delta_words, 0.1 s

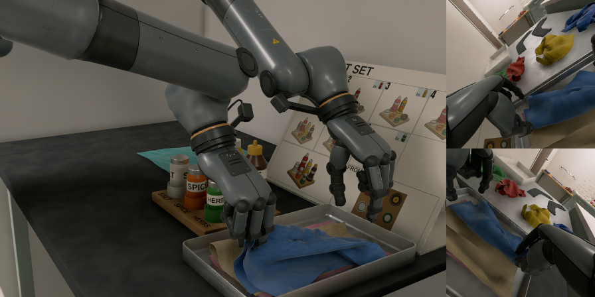R 37 330 664, -1 100 9, 59 8 -80, 0, tips 16 42 122, 24 54 123, 6 45 63, -14 43 56. L 210 301 734, 3 100 -1, -61 3 79, 32, tips 17 -13 123, 27 -80 125, 6 -44 75, -13 -41 66. Base. Camera 390, 0 28 96, 100 -1 0

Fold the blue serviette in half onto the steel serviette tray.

R right 0t503515494i499486494m500500500r500500500 L right 5 down 4 near 8 tipnear 2 cw 5 tipright 1 open 2t500502500i500499500m500500500r500500499 B500500500
